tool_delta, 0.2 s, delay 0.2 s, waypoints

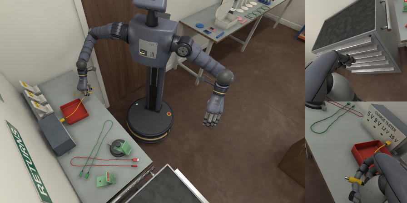R -438 1032 847, 24 97 -4, -22 1 -98, 0, tips 18 36 106, 19 55 108, 6 45 62, -10 43 56, -22 42 51. L 321 785 510, 0 100 0, 33 0 94, 96, tips 15 12 123, 21 -106 124, 4 -106 125, -13 -107 122, -28 -104 102. Base. Camera 1107, 3 79 61, 100 -4 0

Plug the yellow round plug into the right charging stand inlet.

R523538486485500557501t505530476i507472475m500500500r500500500l500500500 L500499500 B500500499
